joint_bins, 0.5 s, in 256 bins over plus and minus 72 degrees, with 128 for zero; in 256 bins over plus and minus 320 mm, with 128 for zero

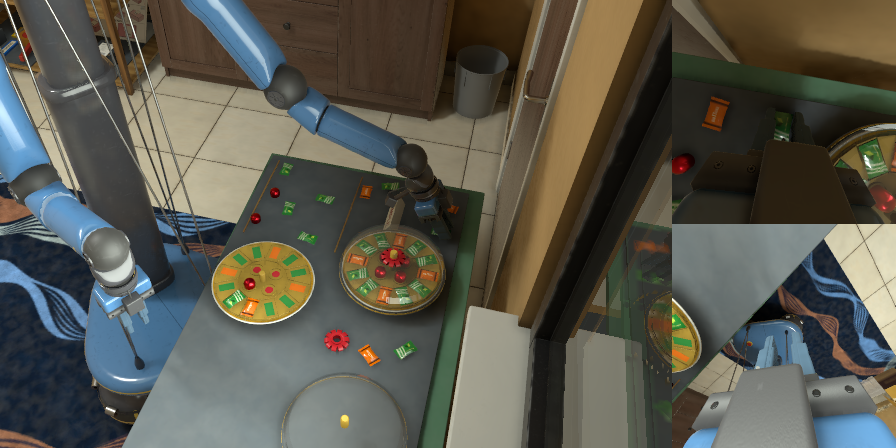R joints -5 5 104 0 -109 3, 461 -180 121, -1 0 -100, 5 -100 0, 23. L joints 30 33 43 -4 -48 8, 624 537 39, 38 27 -88, 58 -81 0, 26. Torso joints 745. Base. Camera 1272 -319 1211, -52 42 -74, 62 78 0

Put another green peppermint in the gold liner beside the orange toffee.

128 128 128 128 128 128 63 117 109 186 133 85 117 67 128 128 128 128
